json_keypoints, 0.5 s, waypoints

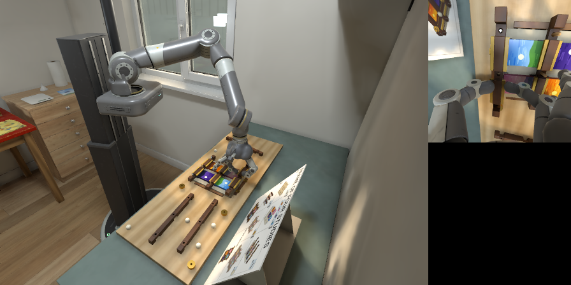R 602 -111 73, 8 -3 -100, -93 37 -8, 18, tips 0 -22 158, 30 118 161, 0 19 160, -30 119 161. Base. Camera 622 -885 729, -15 83 -54, 98 19 1
{"arm": {"points": [592.4, -107.2, 193.0, 619.0, -117.8, 75.0, 584.1, -103.9, 71.9], "thumb": [0.0, -22.2, 157.7], "index": [30.3, 118.1, 161.5], "middle": [0.0, 18.8, 160.2], "ring": [-30.3, 118.6, 161.4]}, "base": [0.0, 0.0, 0.000]}

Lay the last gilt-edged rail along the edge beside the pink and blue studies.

{"arm": {"points": [594.1, -106.7, 191.1, 612.6, -115.2, 72.3, 591.6, -106.8, 70.6], "thumb": [0.0, -17.8, 155.5], "index": [30.3, 118.1, 161.4], "middle": [0.0, 11.8, 156.7], "ring": [-30.3, 119.6, 160.4]}}
